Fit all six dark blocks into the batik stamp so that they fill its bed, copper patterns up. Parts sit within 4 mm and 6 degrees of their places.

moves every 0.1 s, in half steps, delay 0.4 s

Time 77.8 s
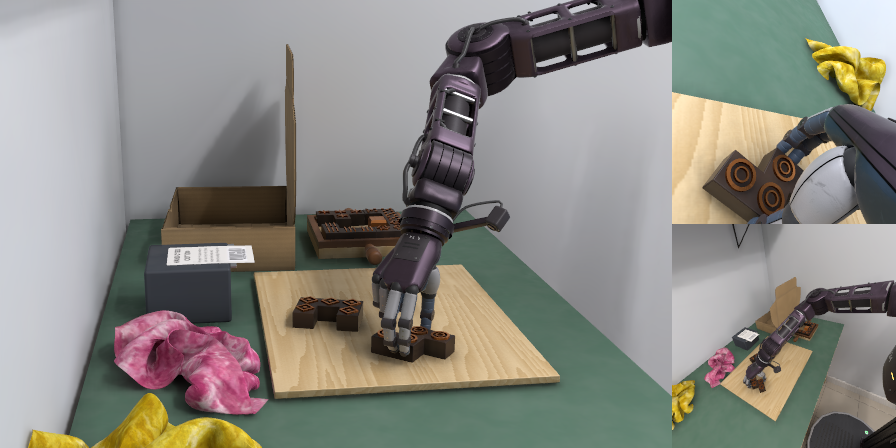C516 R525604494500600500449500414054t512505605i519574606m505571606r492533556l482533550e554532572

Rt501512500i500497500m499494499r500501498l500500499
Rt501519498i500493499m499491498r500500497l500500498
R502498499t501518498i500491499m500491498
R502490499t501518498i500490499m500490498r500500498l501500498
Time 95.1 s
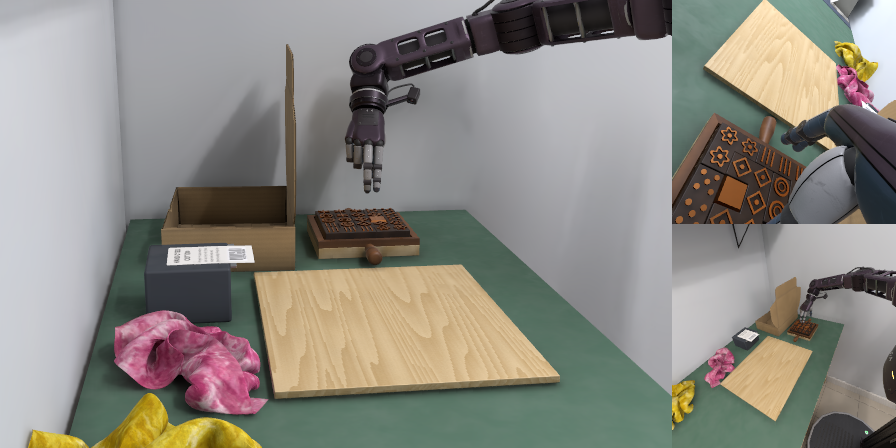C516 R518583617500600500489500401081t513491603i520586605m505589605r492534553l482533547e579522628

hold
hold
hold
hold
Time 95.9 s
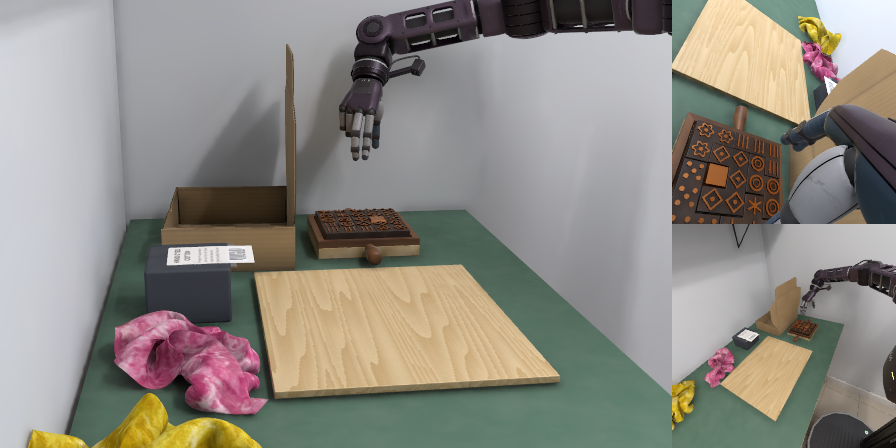C516 R516574623500600500471500404081t513489603i520585605m505589605r492534556l483533550e583516632

hold
hold
hold
hold
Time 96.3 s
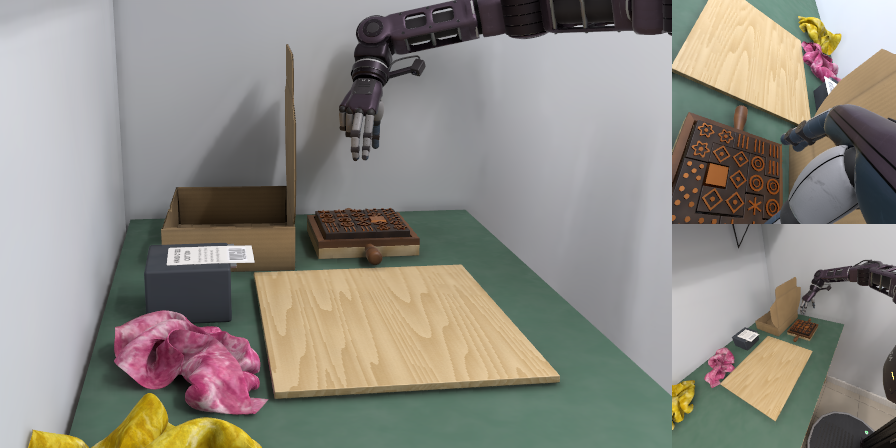C516 R516574623500600500471500404081t513489603i520585605m505589605r492534556l483533550e583516632

done
